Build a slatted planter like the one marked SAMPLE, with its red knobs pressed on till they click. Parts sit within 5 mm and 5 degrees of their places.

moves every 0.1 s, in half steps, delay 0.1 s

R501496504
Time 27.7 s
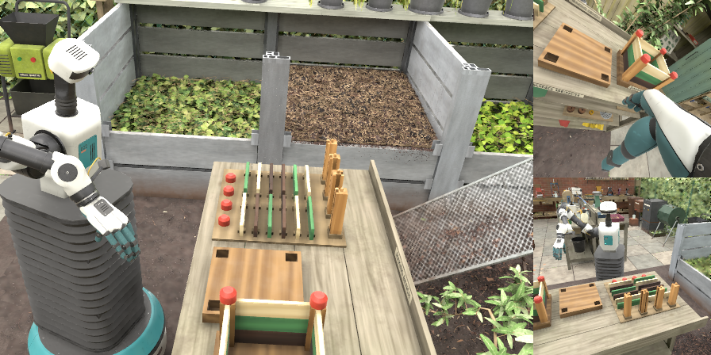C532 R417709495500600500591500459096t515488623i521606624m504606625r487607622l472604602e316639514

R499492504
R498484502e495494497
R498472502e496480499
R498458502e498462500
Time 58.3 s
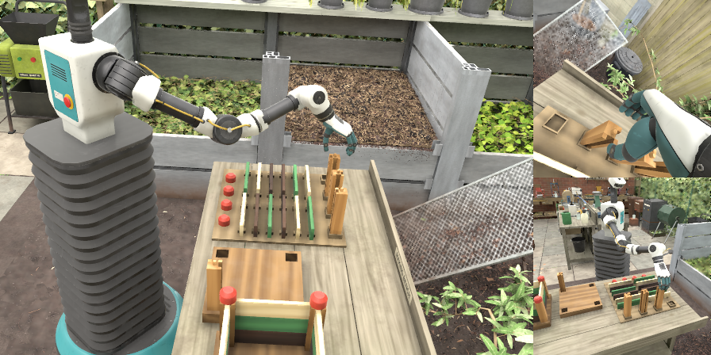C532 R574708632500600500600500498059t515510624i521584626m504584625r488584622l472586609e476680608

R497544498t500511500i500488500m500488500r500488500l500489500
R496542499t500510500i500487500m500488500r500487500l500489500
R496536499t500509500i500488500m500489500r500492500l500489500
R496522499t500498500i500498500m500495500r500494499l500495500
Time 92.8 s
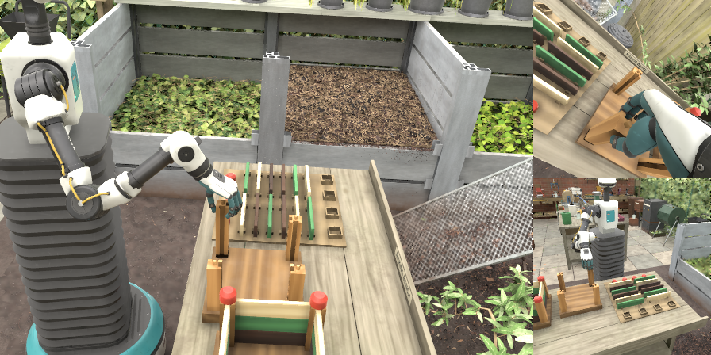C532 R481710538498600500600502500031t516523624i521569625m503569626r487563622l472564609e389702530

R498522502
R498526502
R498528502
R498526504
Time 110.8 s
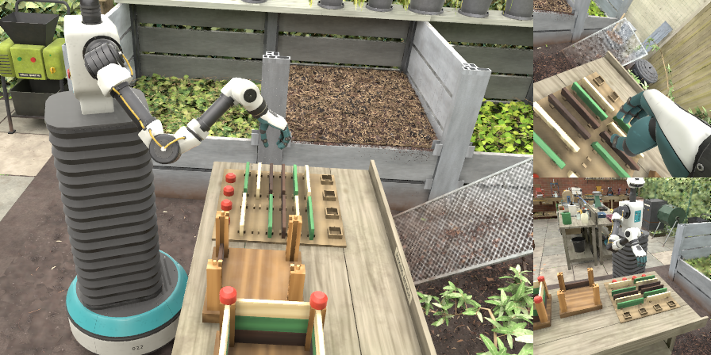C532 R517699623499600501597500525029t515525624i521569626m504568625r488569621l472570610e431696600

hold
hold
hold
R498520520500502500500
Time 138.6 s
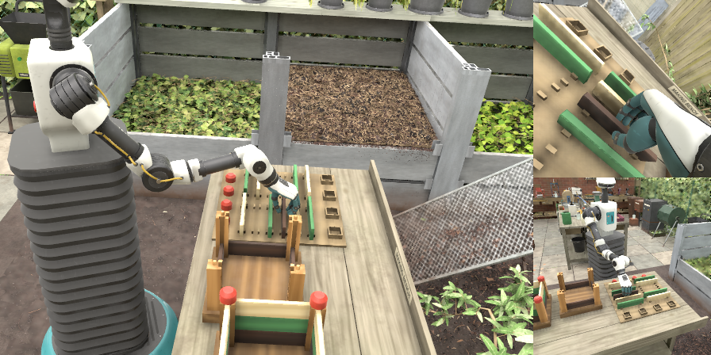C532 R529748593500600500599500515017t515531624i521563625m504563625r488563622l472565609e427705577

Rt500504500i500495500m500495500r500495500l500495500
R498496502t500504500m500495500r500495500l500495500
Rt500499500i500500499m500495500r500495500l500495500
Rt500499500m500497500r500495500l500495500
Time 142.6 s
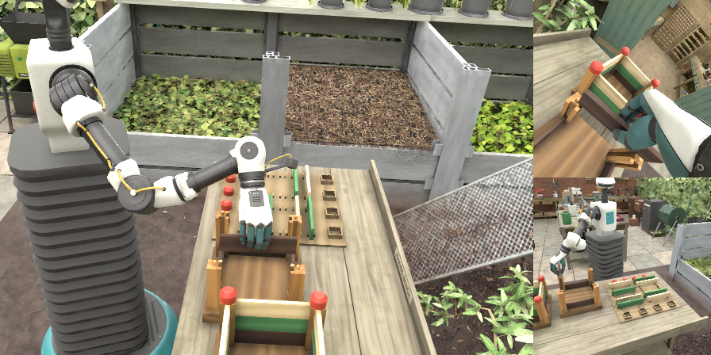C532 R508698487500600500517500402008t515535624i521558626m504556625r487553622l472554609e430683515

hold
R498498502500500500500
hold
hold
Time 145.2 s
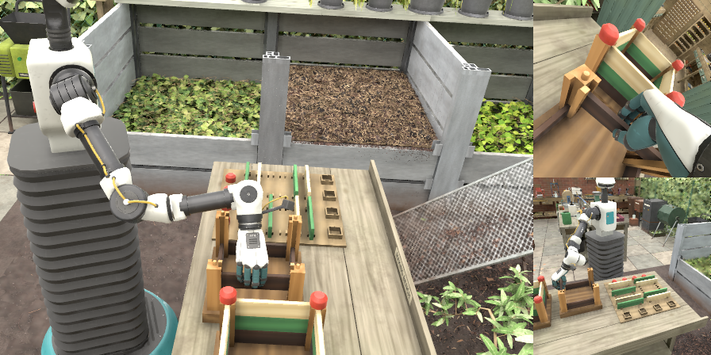C532 R507728485502600503515502401008t515534624i522558626m504557626r487553622l472554609e423691516

R498570502
R498550502
R498534502
R498518502
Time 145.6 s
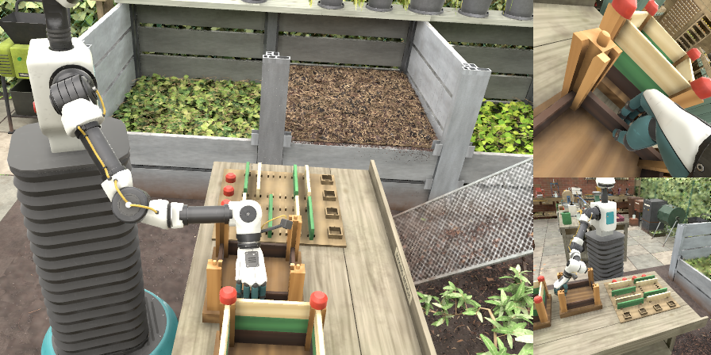C532 R507741485502600502515502401008t515534624i522558626m504557626r487553622l472554609e422696521

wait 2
Rt500510497i499493497r500499500
Rt500503499i500498499m500499500
Rt500499500i500501500m500501500r500501500l500501500
Rt500497500i500503500m500504500r500503500l500504500
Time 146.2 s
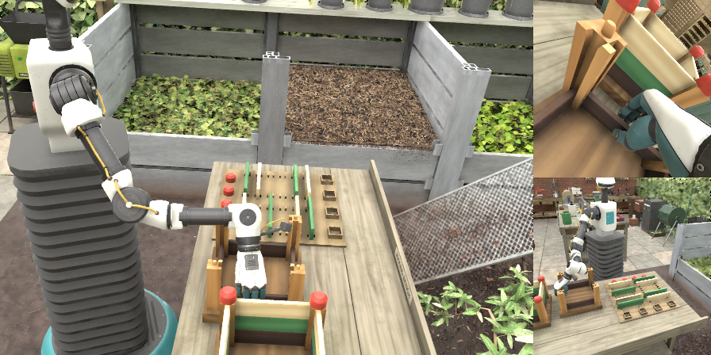C532 R507743485502600502515502401009t515534625i522559626m504557626r487553622l472554609e422697522

Rt500495500i500505500m500506500r500505500l500506500
Rt500490500i500511500m500511500r500512499l500512500
R498496502t500493500i499508500r500510499l500509500
Rt500497500r500510500l500509500
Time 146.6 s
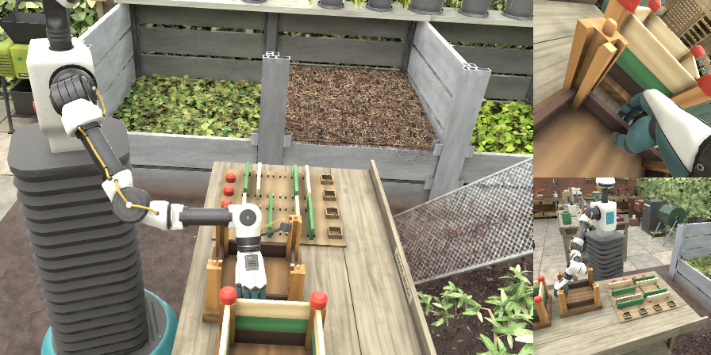C532 R507743485502600502515502401025t515526625i522567626m504565626r487562621l472563609e422697522

Ri499500500l500506500
hold
R498490502
R498462502
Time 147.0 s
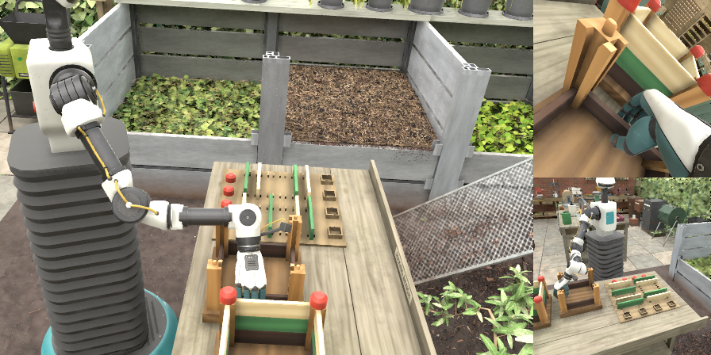C532 R507743485502600502515502401029t515525625i521569626m504569626r487569622l472571609e422697522

R498430502
R500398502
R498382504
R500382518500492500500
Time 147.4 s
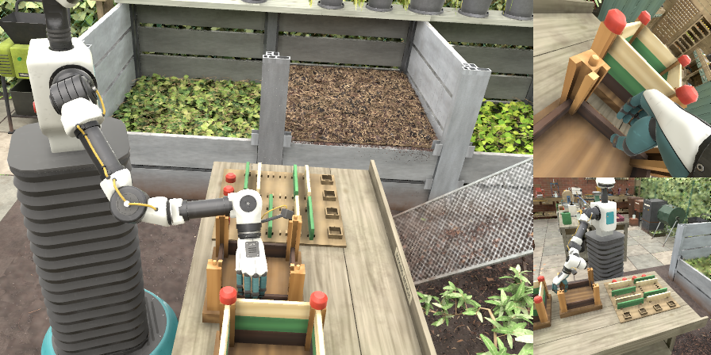C532 R507730485502600502515501401029t515525625i521568626m504569626r487569622l472571609e422694519

R501396540500484500500
R504436569500472500500
R507470590500464500500
R508494602500458500500
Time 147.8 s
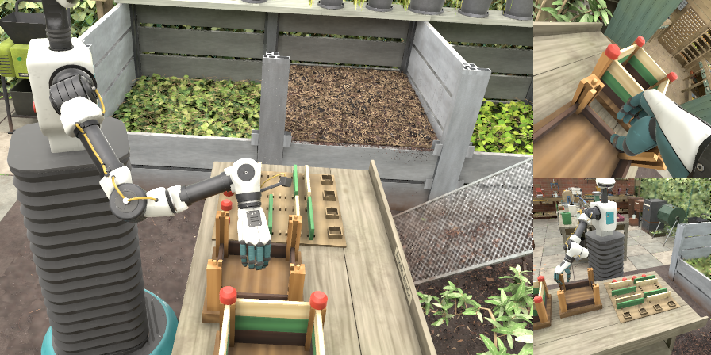C532 R508713494502600502528501404029t515525625i521568626m504569626r487569622l472571609e423690515

R510498604498458500500
R510498604498456500500
R510498604500456500500
R510500604500456500500
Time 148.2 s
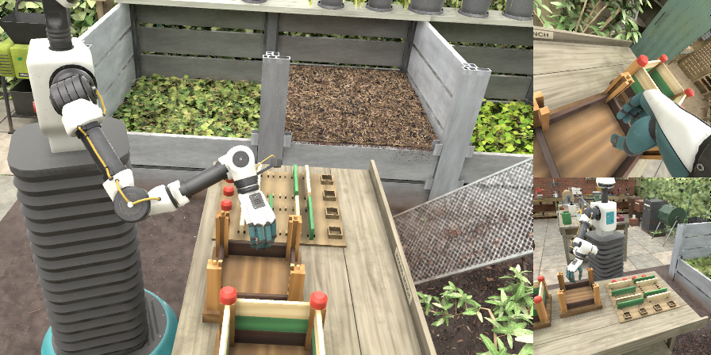C532 R510713514502600501554500416029t515525625i521568626m504569626r487569622l472571609e422697523

R508502604500458500500
R508506604500458500500
R508512604500458500500
R508518602498458500500
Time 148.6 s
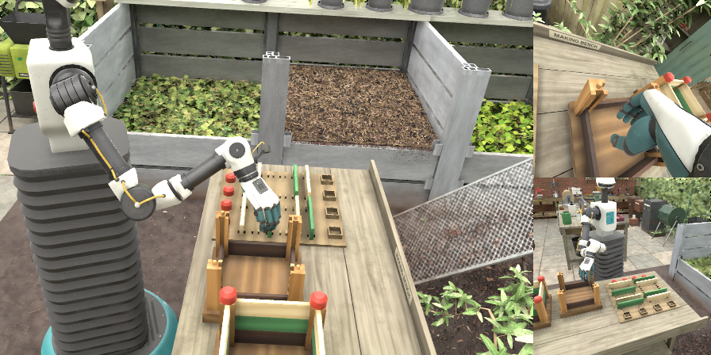C532 R512714534501600501576500435029t515525625i521568626m504569626r487569622l472571609e423704536

R510524604500458498500
R510528604500456498500
R508534604500458500500
R508538604498458500500
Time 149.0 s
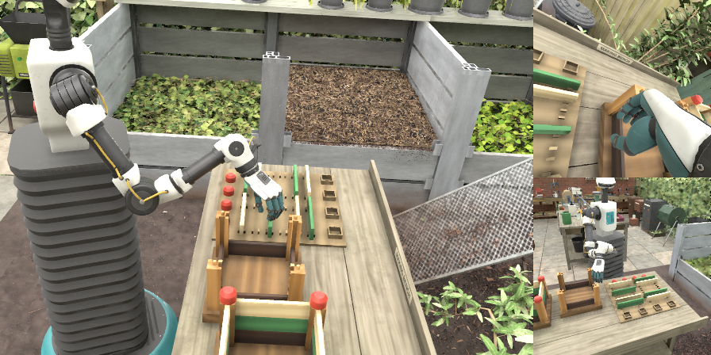C532 R514720554501600501591499459029t515525625i521568626m504569626r487569622l472571609e421709551

R508540604500458500500
R508540604500456498500
R508542604500456498500
R508542604500458500500
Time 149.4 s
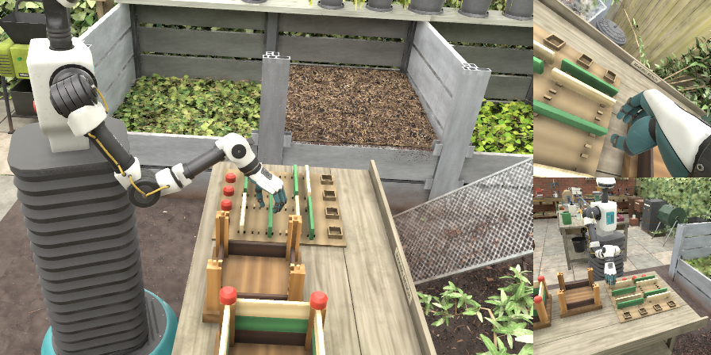C532 R516728574501600500599499487029t515525625i521568626m504569626r487569622l472571609e419711565

R506542599500460500500
R505544577500468500500
R501546555500476498500
R501530526
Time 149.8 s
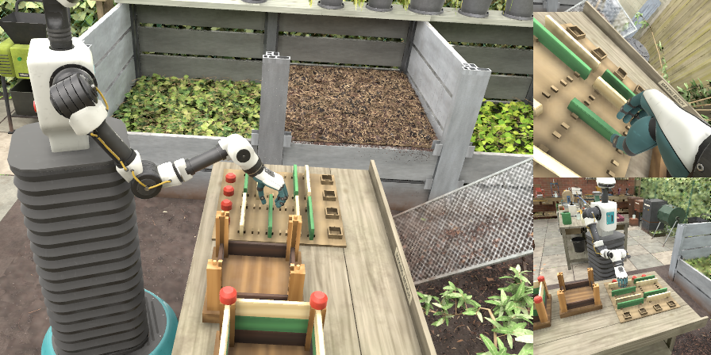C532 R517737591500600500599500512029t515525625i521568626m504569626r487569622l472571609e418711576

hold
R498498502
R498496502500500500500
hold
R498496502
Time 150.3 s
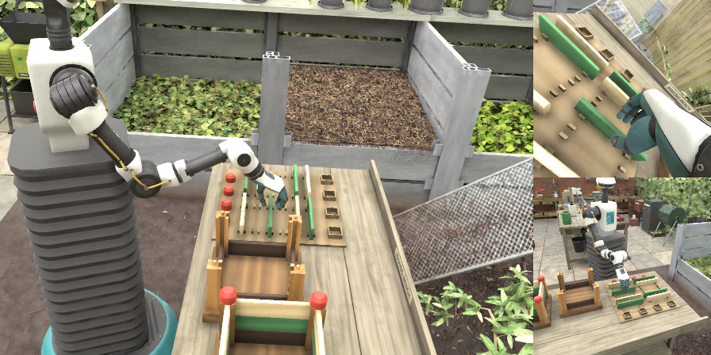C532 R518741593501600500599499515029t515525625i521568626m504569626r487569622l472571609e417711577

R498508500t500507500i500493500m500494500r500495500l500495500
R498526500
R498542500t500506500i500493500m500494500r500495500l500495500
R498546502t500505500i500493500m500494500r500495500l500495500
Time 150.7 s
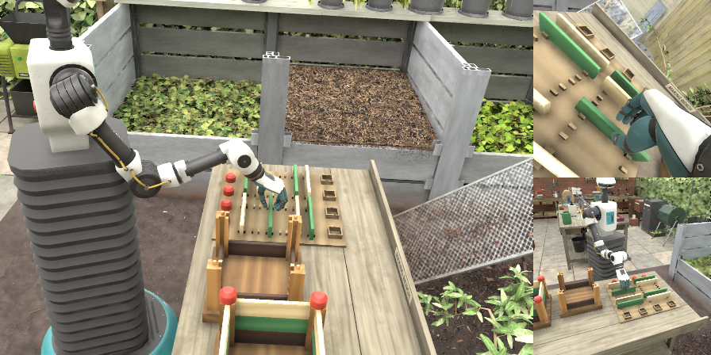C532 R518743593501600500599499515019t515530625i521563626m504564626r487566622l472567609e417711577

R496538502t500505500i500493500m500494500r500495500l500495500
Rt500505500m500494500r500495500l500494500
Rt500500499i500498499m500494500r500495500l500494500
R498498502m500494499r500495500l500494500
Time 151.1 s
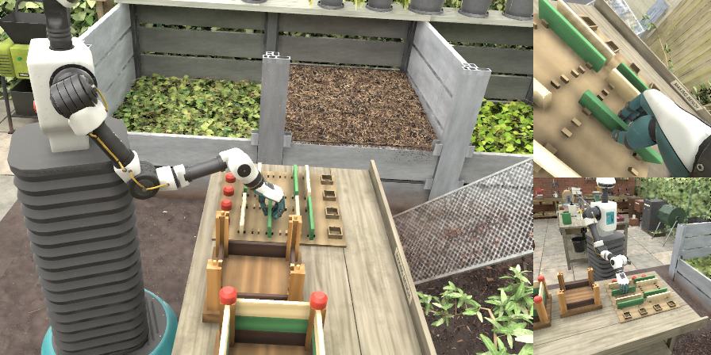C532 R518750593501600500599499515010t515533625i521559627m504557626r487560622l472561609e415712576

Rt500507498i500494498m500499499r500491500l501492500
Rt501514497i500492498
Rt501518495i500491497m500499498
Rt501517495i499490497m500497498r501497499
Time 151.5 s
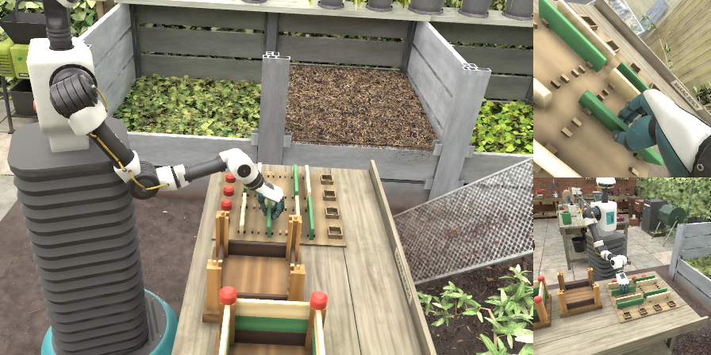C532 R518750593501600500599499515008t515533625i521557626m504556626r487552622l472552610e415712576

Ri499489497r501496498
hold
R498480502
R498448502
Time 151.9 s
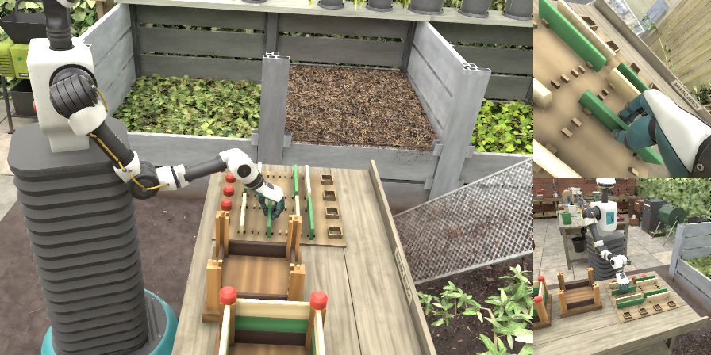C532 R518750593501600500599499515007t516534625i521557627m504555625r487551622l473551609e415712576

R497414490500506500500
R494396467500514500500
R491398441500524500500
R489408420500532500500
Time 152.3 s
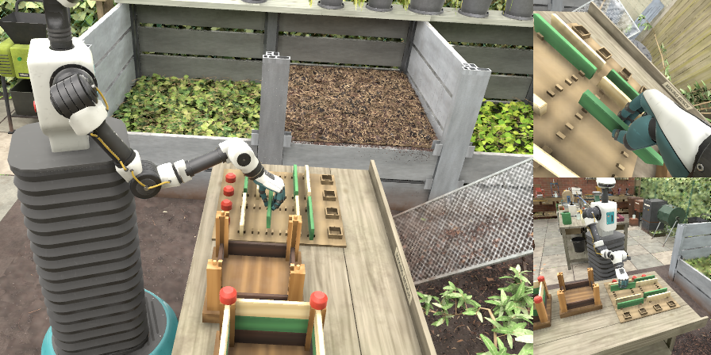C532 R517737591501600500599499511007t516534625i521557627m504555625r487551622l473551609e417711576

R489416408500538500500
R490420402500542500500
R490420402498542500500
R487422404498542502500
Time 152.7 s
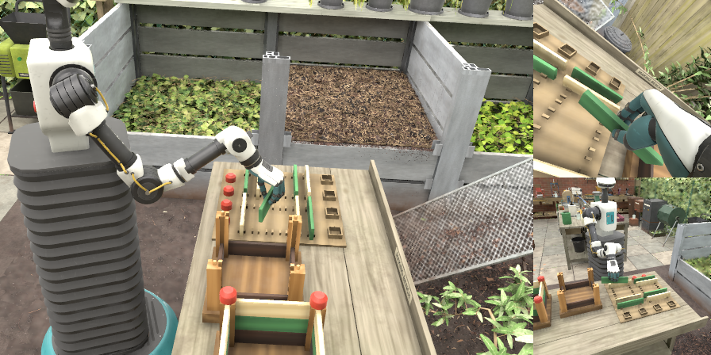C532 R516721574501600501599499487007t516534625i521557627m504555625r487551622l473551609e421710566

R487424406500542502500
R487424404500542500500
R488432402500542500500
R486440400500542500500t500516495i499489496m500498500
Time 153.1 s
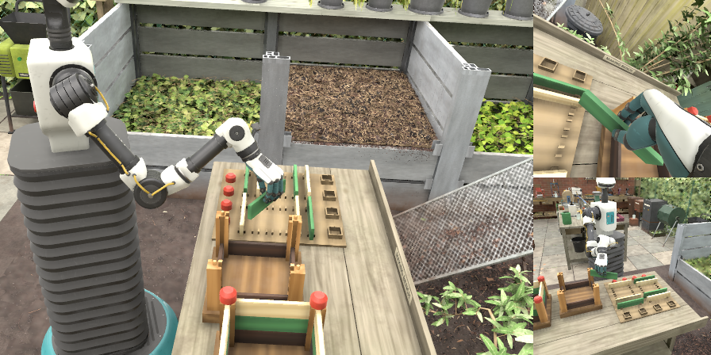C532 R514707555501600500591499460007t516534625i521557627m504555625r487551622l473551609e427705554

R486450398500542502500
R486458398498542502500
R488470400498542500500
R488480400500544500500
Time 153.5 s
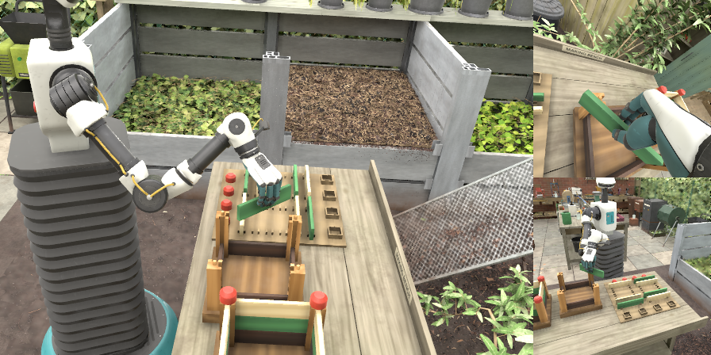C532 R512697534500600500576500435007t516534625i521557627m504555626r487551622l473551609e431698539

R488488400500544500500
R486492400500542500500
R486494402498542500500
R486494400498542500500
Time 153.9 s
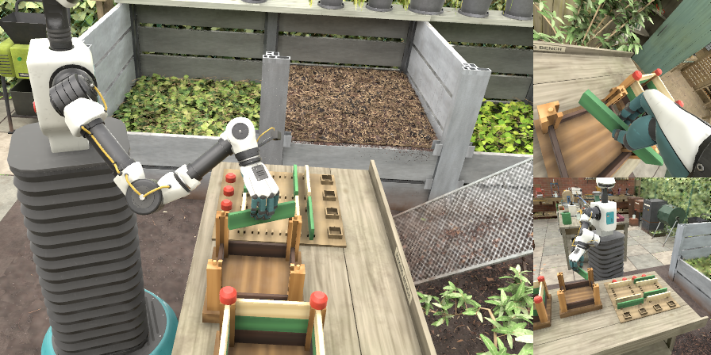C532 R510695514500600500554500416007t516534625i521557627m504555626r487551622l473551609e430692525

R488496400500542500500
R488496400500544500500
R490508416500538500500
R491530441498526500500
